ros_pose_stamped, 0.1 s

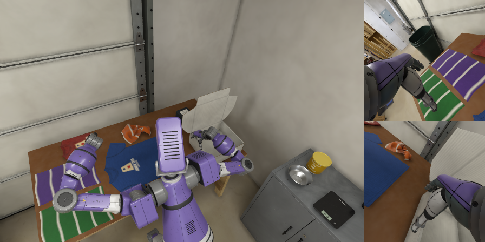R 366 -370 186, 0 0 -100, 100 0 0, 96, tips 15 -12 123, 21 106 124, 4 106 125, -13 107 122. L 431 381 332, 0 0 -100, -27 -96 0, 96, tips 15 12 123, 21 -106 124, 4 -106 125, -13 -107 122. Base. Camera -397 315 1390, 58 -41 -70, -51 -86 8
right_pose: {position: {x: 0.3665, y: -0.3698, z: 0.1861}, orientation: {x: 0.707, y: 0.707, z: 0.000, w: 0.001}}
right_gripper: {position: 0.0960}
right_thumb: {thumb_x: 0.0149, thumb_y: -0.0120, thumb_z: 0.1231}
right_index: {index_x: 0.0211, index_y: 0.1056, index_z: 0.1242}
right_middle: {middle_x: 0.0039, middle_y: 0.1063, middle_z: 0.1253}
right_ring: {ring_x: -0.0126, ring_y: 0.1067, ring_z: 0.1216}
left_pose: {position: {x: 0.4307, y: 0.3808, z: 0.3316}, orientation: {x: 0.991, y: -0.136, z: 0.001, w: 0.001}}
left_gripper: {position: 0.0960}
left_thumb: {thumb_x: 0.0151, thumb_y: 0.0120, thumb_z: 0.1231}
left_index: {index_x: 0.0211, index_y: -0.1057, index_z: 0.1242}
left_middle: {middle_x: 0.0040, middle_y: -0.1062, middle_z: 0.1253}
left_ring: {ring_x: -0.0125, ring_y: -0.1069, ring_z: 0.1216}
base: {forward: 0.0000, left: 0.0000, turn_left: 0.000}

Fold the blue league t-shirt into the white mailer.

right_pose: {position: {x: 0.3667, y: -0.3702, z: 0.1859}, orientation: {x: 0.707, y: 0.707, z: 0.000, w: 0.000}}
left_pose: {position: {x: 0.4310, y: 0.3803, z: 0.3316}, orientation: {x: 0.991, y: -0.137, z: 0.001, w: 0.000}}
base: {forward: 0.0041, left: 0.0112, turn_left: 0.001}
